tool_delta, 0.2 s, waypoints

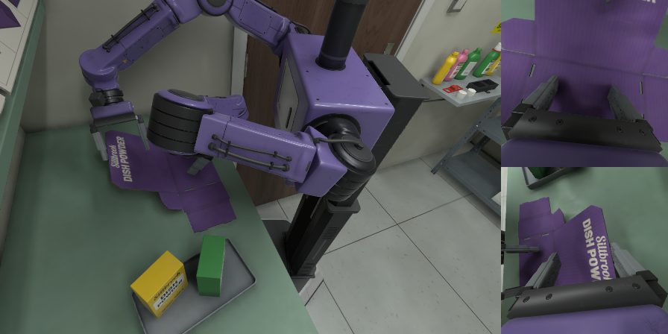R -283 514 500, 28 79 -54, -91 4 -41, 94. L -135 595 562, -62 74 -27, -40 0 92, 94. Base. Camera 616, 7 74 67, 100 -10 0

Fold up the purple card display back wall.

R523463469502499500500 L497499506500499500500 B500500500
